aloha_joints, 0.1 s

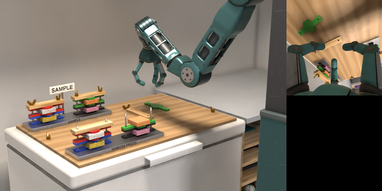R joints -5 26 102 -38 -107 -131, 521 -27 146, 0 1 -100, -46 89 1, 52, tips 0 -36 144, 29 17 142, -29 17 142. Torso joints 748. Base. Camera -779 1239 618, 70 -66 -27, -69 -73 -1
[-0.082, 0.461, 1.780, -0.658, -1.859, -2.281, 0.35, 0.000, -0.036, 0.144, 0.029, 0.017, 0.142, -0.029, 0.017, 0.142, 0.748, 0.000, 0.000, 0.000]

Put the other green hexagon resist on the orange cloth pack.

[0.027, 0.583, 1.489, -0.693, -1.809, -2.058, 0.37, 0.000, -0.036, 0.142, 0.031, 0.018, 0.142, -0.031, 0.018, 0.142, 0.748, 0.000, 0.000, 0.000]
